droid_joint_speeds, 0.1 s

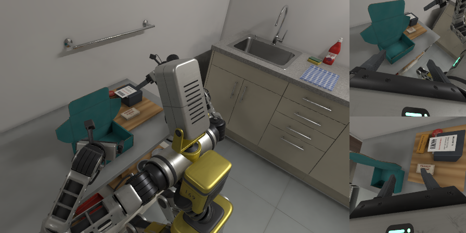R joints 76 44 -32 110 -99 96 37, 480 -165 1016, 53 46 -71, 40 -88 -27, 67. L joints 29 74 48 139 -51 92 21, 235 229 1062, 58 -62 -54, -73 -68 -1, 110. Torso joints 230. Base. Camera -273 545 1676, 46 -63 -63, -74 -66 13

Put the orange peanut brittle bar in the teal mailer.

[0.37, -0.49, -0.56, -0.91, -0.60, 0.06, -0.17, 0.39, 0.00, 0.00, 0.00, 0.00, 0.00, 0.00, 0.00, 0.00, 0.000, 0.000, 0.000, 0.00]
